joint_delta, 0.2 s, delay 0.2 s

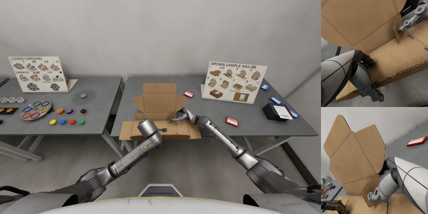R joints 16 31 -32 91 92 -23 19, 612 -87 57, -1 95 -31, 100 1 0, 54, tips 13 15 134, 25 85 135, 7 86 135, -11 86 131. L joints 12 12 -50 110 -8 -95 62, 476 59 27, -16 -2 -99, -97 -16 16, 93, tips 10 4 134, 25 -106 135, 7 -105 135, -11 -107 132. Torso joints 828. Base. Head 0 50. Camera 127 0 723, 64 0 -77, 0 -100 0

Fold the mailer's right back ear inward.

R427551578534603437402499t500501500i500500500r500500500 L501498514481541504490508t500500500i500501500m502486501r500500500 T499 B500500500
